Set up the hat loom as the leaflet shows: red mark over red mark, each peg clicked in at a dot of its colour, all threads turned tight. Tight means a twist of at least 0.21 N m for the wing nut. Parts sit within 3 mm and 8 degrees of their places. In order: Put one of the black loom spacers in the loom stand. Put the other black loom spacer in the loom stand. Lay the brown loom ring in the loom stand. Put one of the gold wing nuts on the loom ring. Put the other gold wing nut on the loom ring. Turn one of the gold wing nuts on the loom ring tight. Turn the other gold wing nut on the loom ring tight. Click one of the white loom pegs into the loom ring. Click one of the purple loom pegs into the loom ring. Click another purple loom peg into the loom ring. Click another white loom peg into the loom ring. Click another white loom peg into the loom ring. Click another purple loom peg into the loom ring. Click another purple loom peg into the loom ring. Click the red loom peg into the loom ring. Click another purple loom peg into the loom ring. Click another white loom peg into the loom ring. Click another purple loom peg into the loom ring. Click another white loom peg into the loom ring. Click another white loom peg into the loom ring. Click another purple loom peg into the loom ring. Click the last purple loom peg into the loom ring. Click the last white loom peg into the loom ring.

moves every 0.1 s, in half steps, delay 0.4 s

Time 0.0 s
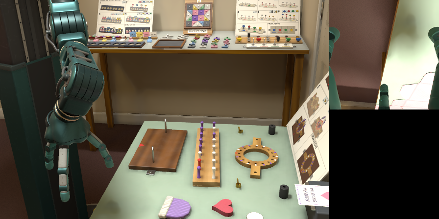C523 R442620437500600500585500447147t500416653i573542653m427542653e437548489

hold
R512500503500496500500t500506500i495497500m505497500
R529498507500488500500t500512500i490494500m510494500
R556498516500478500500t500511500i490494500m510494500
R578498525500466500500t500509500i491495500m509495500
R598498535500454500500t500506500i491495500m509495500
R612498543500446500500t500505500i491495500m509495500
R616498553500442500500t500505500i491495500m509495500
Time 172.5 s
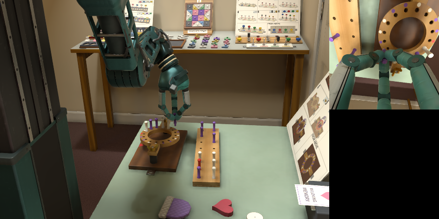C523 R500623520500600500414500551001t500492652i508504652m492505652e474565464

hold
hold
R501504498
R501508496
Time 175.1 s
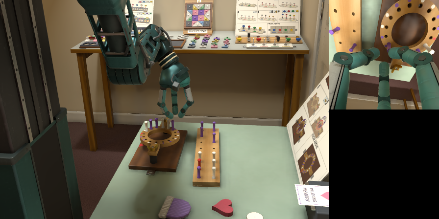C523 R505621522500600500410500544019t500482652i516509652m484509652e477564465

R527534506501488498500
R512526503
R504518501502498499500
hold
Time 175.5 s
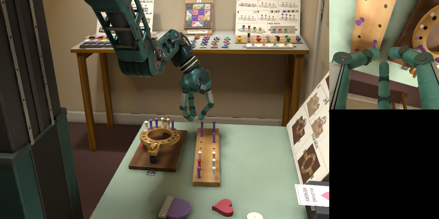C523 R522630527499600500404499528020t500482652i516509652m484509652e484560470

R501504498
R500500500500500500500
hold
R500502500t500502500i498499500m502499500
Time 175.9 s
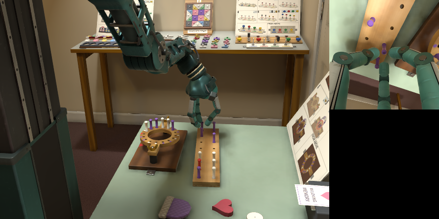C523 R523634527500600500403500524020t500482652i516509652m484509652e485559471

R500516500t500504500i496498500m504498500
R500526500
R500526500t500504500i496498500m504498500
R500518500t500504500i496498500m504498500
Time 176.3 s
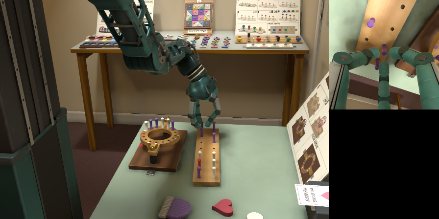C523 R523634527500600500403500524019t500482652i516509652m484509652e485559471

R500508500t500504500i496498500m504498500
Rt500504500i496498500m504498500
Rt500504500i496498500m504498500
Rt500503498i495497497m505497497
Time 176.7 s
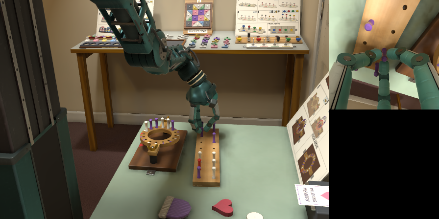C523 R523640527500600500403500524008t500488652i511506652m489506652e486557473

R500490500t500511494i485491490m515492490
R498478499500498500500t500518488i476486481m523487482
R493470496500484500500t500519488i475486480m524486481
R484468491500468500500i476486481
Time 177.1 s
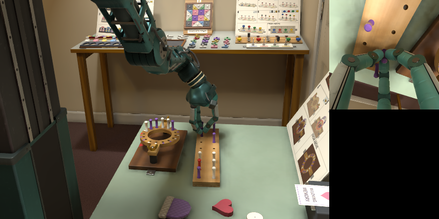C523 R523639527500600500403500524003t500490652i509505653m491505653e486557473

R473470486500456500500
R464470481500448500500
R459470477500446500500
R456472479500446500500
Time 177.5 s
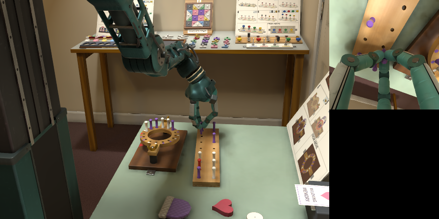C523 R522634526500600500401500513001t500492651i508504652m492505651e483562467

R456474479500446500500
R456476479500446500500
R460480480499450502500
R465484484499456502500
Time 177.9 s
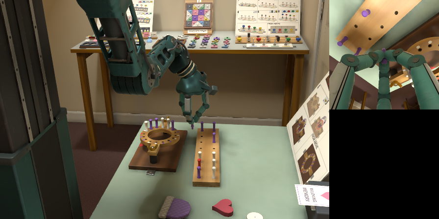C523 R513627522500600500404500473001t500492651i508504652m492505651e477570454

R474496488500464500500
R482508491500474500500
R491518495499486502500
R496520499
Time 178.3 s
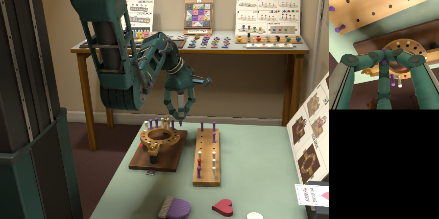C523 R504622518500600500420500440001t500492651i508504652m492505651e473574444

R500514500
hold
hold
hold
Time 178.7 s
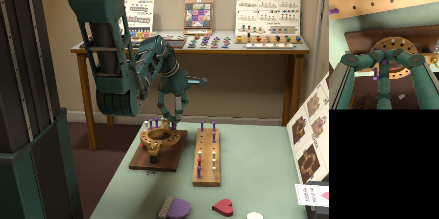C523 R502625517500600500429500430001t500492651i508504652m492505651e472574441

R501502498
R501506498
R501514498
R500518500
R500522500
R501526498
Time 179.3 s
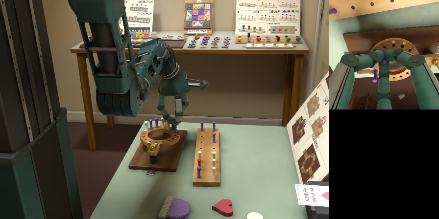C523 R502627516499600500428500430001t500492651i508504652m492505651e472575440

R499524496
hold
hold
R501510498t500514492i482489487m518490488
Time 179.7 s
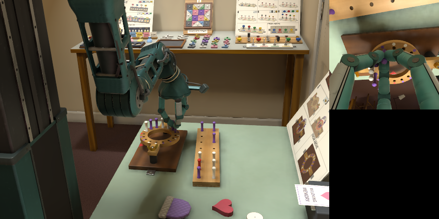C523 R502629517500600501428500430001t500492651i507504651m492505651e472574440

R501506498t500505498i493496497m506496497
R499504498t500499500i501500500m499500500
R499502498t500499500
R501500498t500498499i501501499m499501499
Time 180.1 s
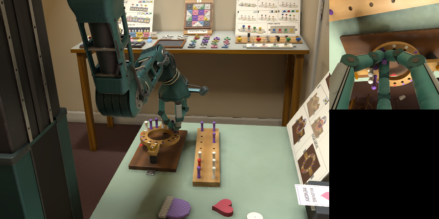C523 R502630516500600501428500430001t500492651i508504651m492505651e472575440

R501494498i502501500m499501500
R500474500t500495500i505503500m496503500
R501458496t500494501i506503501m494503501
R510464474500502500500t500494501m495503501
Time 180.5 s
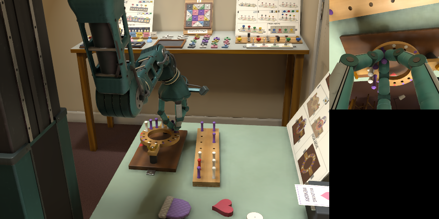C523 R502630516500600500428500430005t500489652i509505652m490506651e472575440

R520482447500504500500t500497501m497501501
R530500425500506500500
R537512411500508500500
R538518405500510500500
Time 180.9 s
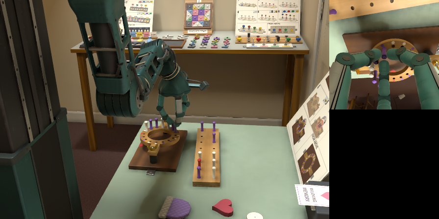C523 R503624514500600500428500431017t500483652i514508652m485509652e472575439

R538520407500510500500
R534522414498508499500
R528522425498506499500
R523524444499506498500
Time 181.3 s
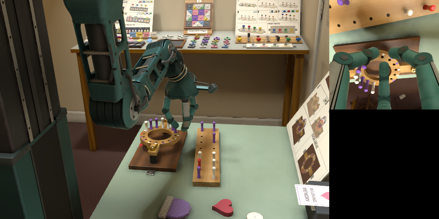C523 R510625496499600501424500435019t500482653i515509652m484509653e469577425

R515526465501504498500
R508524481500502500500
R502518494
R500510500
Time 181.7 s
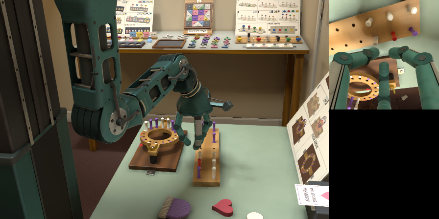C523 R516630479500600500421500439019t500482653i515509652m484509653e463576416

hold
hold
R500500500
R500502500t500503500i498499500m503499500
